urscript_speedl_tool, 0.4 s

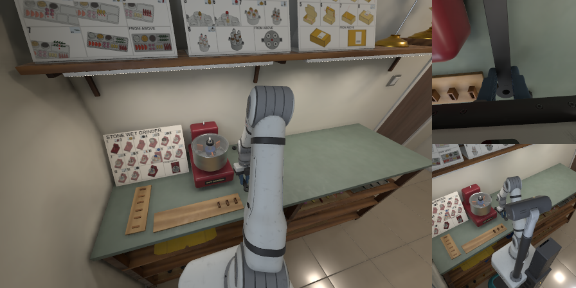R 156 676 506, 6 98 -20, 97 0 25, 21. Base. Camera 731, 0 63 78, 100 0 0

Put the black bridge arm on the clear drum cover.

speedl(in_tool([-0.036, 0.000, -0.167, 0.00, 0.00, 0.00]), a=5)
rq_move(233)
set_base([0.000, 0.000, 0.000])
